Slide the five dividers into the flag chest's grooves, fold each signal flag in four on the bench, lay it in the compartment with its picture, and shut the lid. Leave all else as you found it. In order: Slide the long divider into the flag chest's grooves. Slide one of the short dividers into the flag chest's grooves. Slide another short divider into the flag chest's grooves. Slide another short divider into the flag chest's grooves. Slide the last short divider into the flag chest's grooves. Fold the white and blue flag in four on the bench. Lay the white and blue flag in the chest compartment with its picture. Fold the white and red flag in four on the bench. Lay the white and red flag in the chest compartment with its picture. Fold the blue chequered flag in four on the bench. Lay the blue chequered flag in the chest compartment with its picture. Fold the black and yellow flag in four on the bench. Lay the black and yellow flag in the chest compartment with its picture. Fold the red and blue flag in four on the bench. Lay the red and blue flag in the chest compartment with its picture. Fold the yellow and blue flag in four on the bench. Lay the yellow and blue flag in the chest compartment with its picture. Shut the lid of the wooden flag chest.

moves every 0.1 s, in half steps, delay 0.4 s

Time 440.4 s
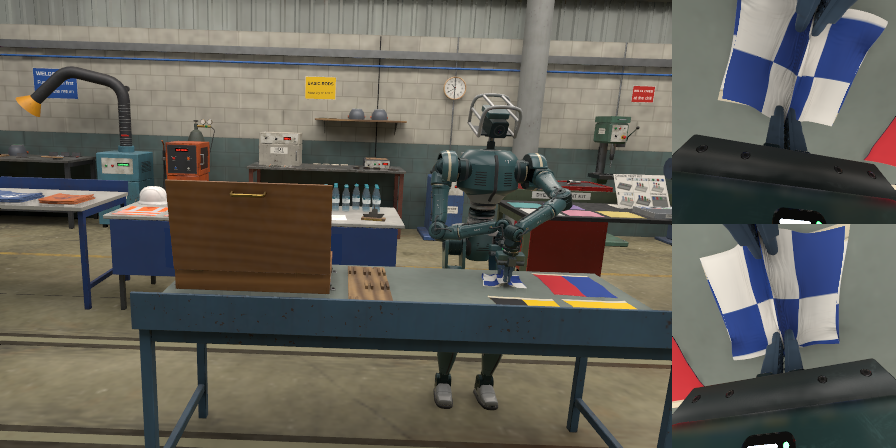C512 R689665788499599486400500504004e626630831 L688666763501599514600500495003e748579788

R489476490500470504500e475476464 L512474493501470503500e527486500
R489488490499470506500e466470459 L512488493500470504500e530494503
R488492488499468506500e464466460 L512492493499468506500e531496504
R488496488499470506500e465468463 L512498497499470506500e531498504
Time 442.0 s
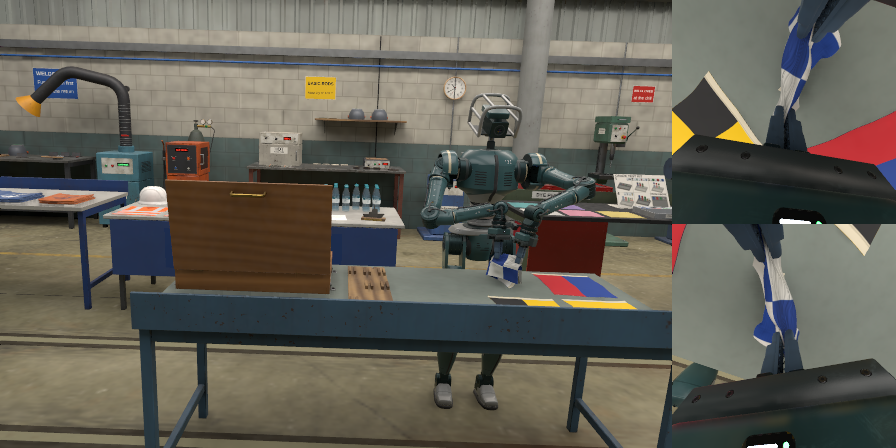C512 R680647778499598481427486433004e610609807 L697648760481598502572513568003e771569791

R494500481494470504500 L505500503494470504500
R494500481494468504500 L505498503494470504500
R495500482495470502500 L505500503495470502500e510492503
R494498479495470502500 L505500503495468502500
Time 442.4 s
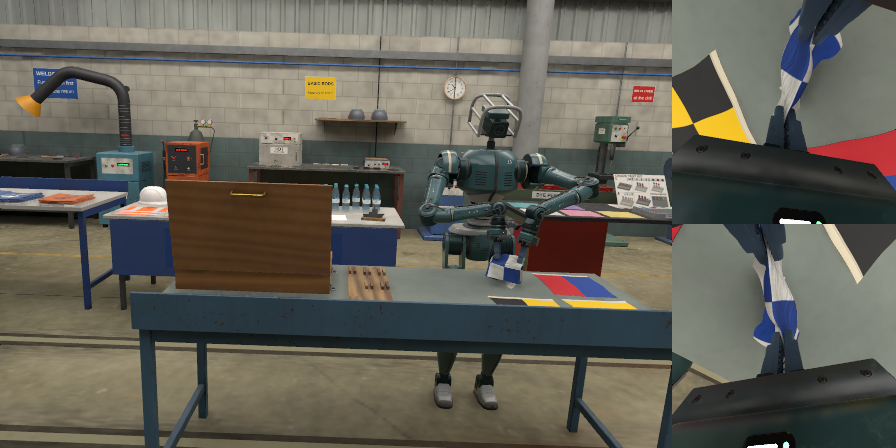C512 R679647774501597477445482418004e606606805 L699648760478597493555518582003e775569793

R495498478495470502500 L503498504495470502500
R499500479495470502500e490494502 L505498504495470502500
R498500481493470501500 L503500504493470501500
R497500483494474499500 L501500503495472502500
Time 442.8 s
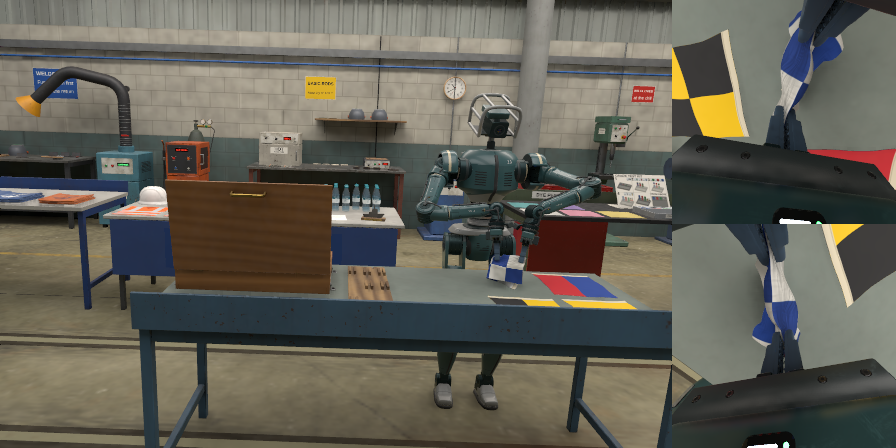C512 R678647770505596474466477409004e603603804 L700648761479596484535523591003e778568794

R498500486496480500500 L501500503495478502500
R499500488497484501500 L501500503496484500500
R502500492497488501500 L502500501498488499500
hold
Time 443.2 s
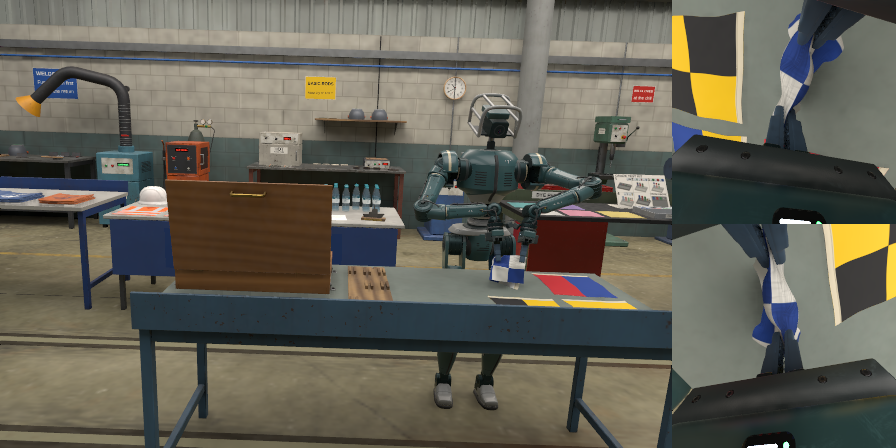C512 R677647765510595471488472405004e600601804 L701647762483595475513528595003e778569794

hold
R500500500
hold
hold
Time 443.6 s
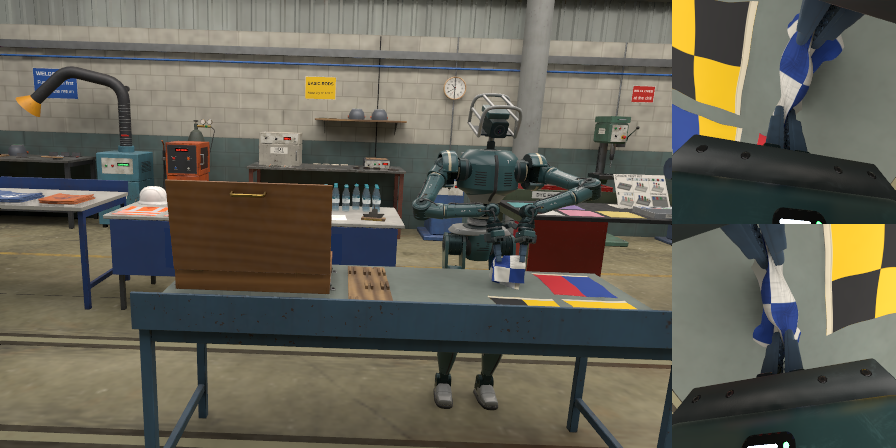C512 R677647763513594470500470405004e599600804 L701647762487594470500530595003e777570794

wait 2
R501500498496498498500 L500500500495500502500
R500500496491498500500 L499500497490498502500
R501500494485500499500 L500500496486498502500
R501500494480500499500 L500500491482500500500
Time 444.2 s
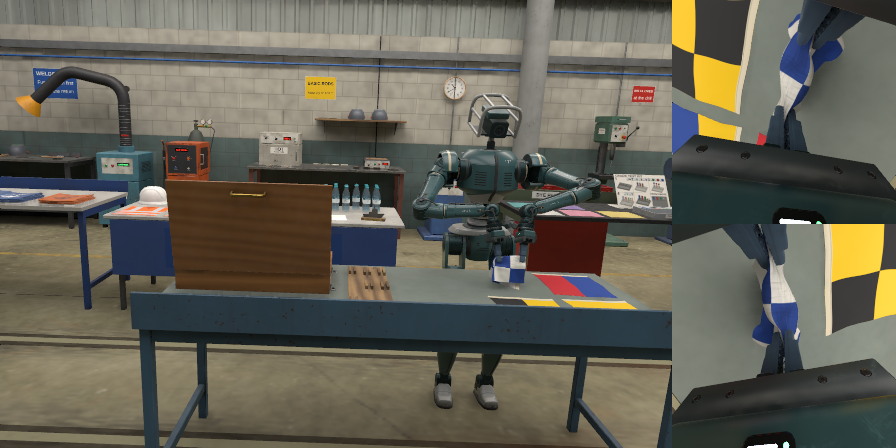C512 R677647763513594470500469405004e599599804 L701647762487595470500530595003e777570794

R499502488476500499500 L501502489476500499500
R500500487473500500500 L499502488470498501500
R498502486470500501500 L499502488468498502500
R500502487469500500500 L502502487469500500500
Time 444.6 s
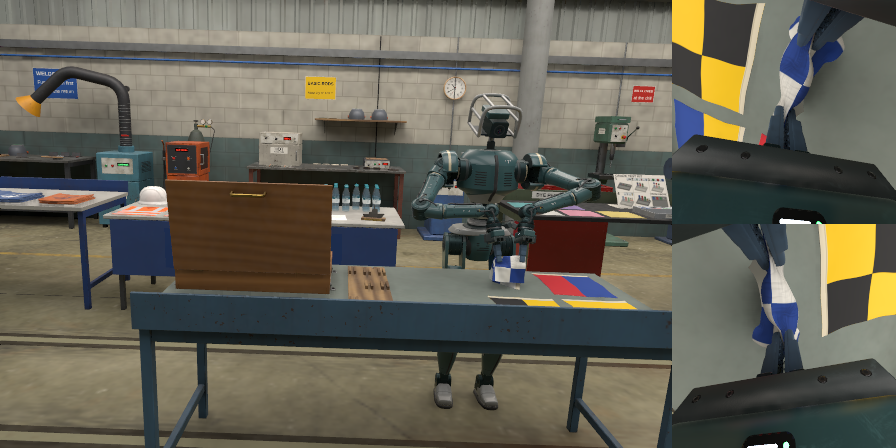C512 R677647762514592464501464407004e598600805 L701647762486592464499536593003e778571794

R501502489470500499500 L500504491470500501500e496520503
R500506496471500499500 L499506497470500501500
R499516511476500499500 L499516511475500501500
R500526527482500500500 L498526526482500500500
